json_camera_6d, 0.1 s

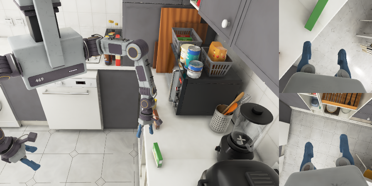R -391 241 727, 39 58 72, 50 52 -69, 72. L 30 220 1059, -7 96 28, -83 10 -55, 72. Base. Camera 957, 5 -79 -61
{"right": {"position": [-0.391, 0.241, 0.727], "rotation": [0.773, -0.629, 0.083, 0.498, 0.520, -0.694], "gripper": 0.072}, "left": {"position": [0.030, 0.220, 1.059], "rotation": [0.557, 0.267, -0.786, -0.828, 0.104, -0.551], "gripper": 0.072}, "base": [0.000, 0.000, 0.000]}

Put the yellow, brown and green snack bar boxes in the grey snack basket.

{"right": {"position": [-0.391, 0.241, 0.727], "rotation": [0.773, -0.629, 0.083, 0.498, 0.521, -0.694], "gripper": 0.072}, "left": {"position": [0.073, 0.202, 1.056], "rotation": [0.313, 0.267, -0.912, -0.950, 0.095, -0.298], "gripper": 0.072}, "base": [0.000, 0.000, 0.000]}
